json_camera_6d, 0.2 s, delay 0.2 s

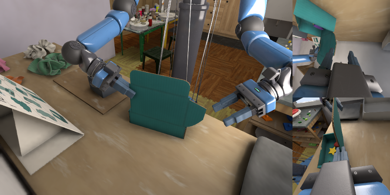R -49 -17 563, 82 57 11, -32 61 -72, 4. L 223 48 489, -85 50 18, 22 64 -74, 48. Base. Camera 1286, 1 -77 -64
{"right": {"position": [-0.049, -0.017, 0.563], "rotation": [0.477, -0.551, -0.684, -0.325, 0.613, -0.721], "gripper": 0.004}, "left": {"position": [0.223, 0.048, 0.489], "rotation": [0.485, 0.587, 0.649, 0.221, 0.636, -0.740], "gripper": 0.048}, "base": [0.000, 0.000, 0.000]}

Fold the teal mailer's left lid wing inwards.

{"right": {"position": [-0.049, -0.016, 0.563], "rotation": [0.478, -0.549, -0.686, -0.330, 0.611, -0.719], "gripper": 0.000}, "left": {"position": [0.211, 0.057, 0.478], "rotation": [0.395, 0.467, 0.791, 0.600, 0.521, -0.607], "gripper": 0.048}, "base": [0.000, 0.000, 0.000]}
